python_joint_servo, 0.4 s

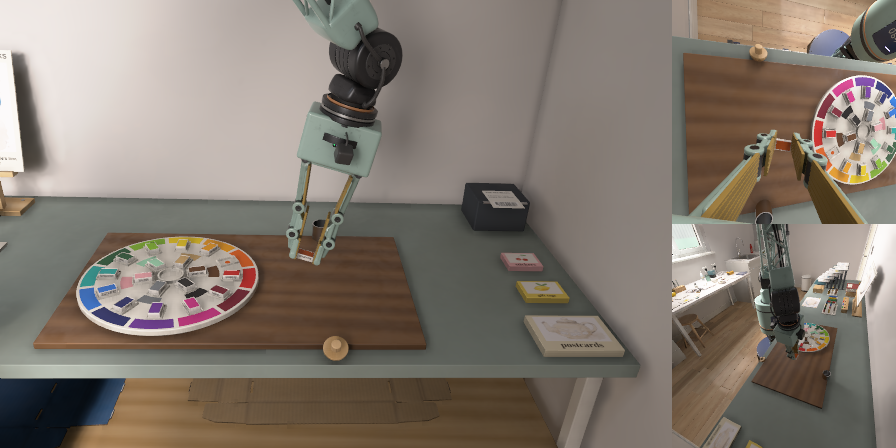R joints 16 38 100 9 54 -55, 731 -160 93, -16 17 -97, -53 82 23, 29. Torso joints 51. Base. Camera 68 -699 566, 72 53 -45, 61 -79 5
arm.servo_j([0.282, 0.665, 1.745, 0.150, 0.936, -0.963])
arm.gripper.move(0.029)
torso.move(0.051)
base.move(0.000, 0.000, 0.000)

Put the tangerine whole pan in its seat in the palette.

arm.servo_j([0.169, 0.580, 1.915, 0.126, 0.761, -1.129])
arm.gripper.move(0.024)
